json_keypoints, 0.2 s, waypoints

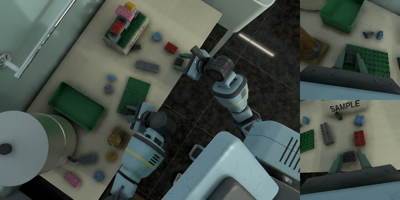R 462 -413 20, 69 5 -72, 6 -100 -1, 46. L 538 -123 28, 68 12 -72, 18 -98 0, 30. Base. Camera 431 -139 1014, 6 -7 -100, -86 -51 -1
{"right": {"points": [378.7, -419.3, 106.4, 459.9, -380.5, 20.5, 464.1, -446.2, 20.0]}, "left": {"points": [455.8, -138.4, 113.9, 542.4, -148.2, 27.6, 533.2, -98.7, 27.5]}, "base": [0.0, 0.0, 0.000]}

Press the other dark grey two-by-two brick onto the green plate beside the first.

{"right": {"points": [378.7, -419.3, 107.0, 459.8, -380.5, 21.0, 464.0, -446.2, 20.6]}, "left": {"points": [455.8, -138.4, 113.8, 539.6, -133.3, 27.5, 536.0, -113.6, 27.4]}}
